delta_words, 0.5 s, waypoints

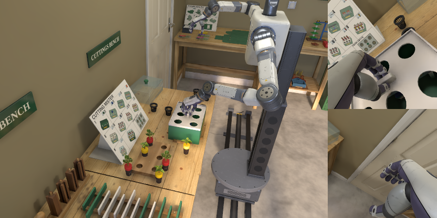R 264 591 2015, 0 100 0, -97 0 26, 65, tips 15 7 125, 21 87 125, 4 87 125, -12 88 122, -27 88 109. L 164 851 1280, -4 100 0, 96 3 -29, 6, tips 15 -36 124, 23 -58 125, 6 -57 125, -10 -42 56, -22 -42 51. Base. Camera 1771, 1 54 84, 100 -2 0

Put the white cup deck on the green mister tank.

R right 0t500500500i500500500m500500500r500500500l500502500 L right 1 away 1 tipaway 0 close 6t500499500i500501500m500501500r500500500l501500500 B500500500
